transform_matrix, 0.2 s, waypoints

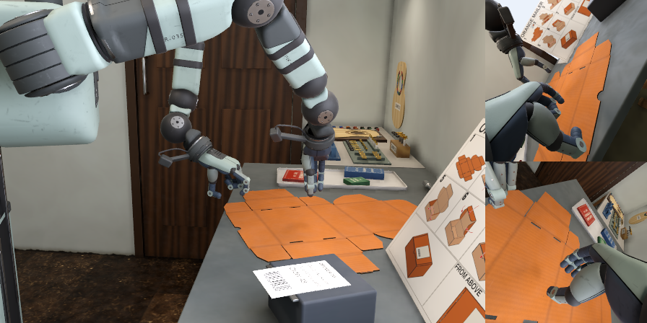R 557 -28 88, -3 -13 -99, 37 92 -13, 36, tips 13 15 104, 18 63 105, 3 64 106, -10 65 102. L 402 53 55, 23 -7 -97, -78 58 -23, 30, tips 13 -10 91, 13 -69 92, 5 -37 63, -8 -34 56. Base. Camera 166 -906 390, 26 94 -25, 97 -26 1
right matrix: -0.928 0.373 -0.025 0.557 0.373 0.919 -0.125 -0.028 -0.024 -0.126 -0.992 0.088; gripper: 0.036; thumb: 0.013 0.015 0.104; index: 0.018 0.063 0.105; middle: 0.003 0.064 0.106; ring: -0.010 0.065 0.102
left matrix: -0.581 -0.779 0.234 0.402 -0.809 0.583 -0.069 0.053 -0.083 -0.230 -0.970 0.055; gripper: 0.030; thumb: 0.013 -0.010 0.091; index: 0.013 -0.069 0.092; middle: 0.005 -0.037 0.063; ring: -0.008 -0.034 0.056
base: 0.000 0.000 0.000

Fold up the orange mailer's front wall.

right matrix: -0.927 0.374 -0.025 0.556 0.374 0.919 -0.126 -0.028 -0.024 -0.126 -0.992 0.089; middle: 0.003 0.063 0.106; ring: -0.010 0.064 0.102
left matrix: -0.595 -0.767 0.240 0.402 -0.799 0.598 -0.068 0.018 -0.091 -0.232 -0.968 0.067; thumb: 0.013 -0.010 0.090; index: 0.012 -0.069 0.091; middle: 0.005 -0.037 0.062; ring: -0.008 -0.034 0.055
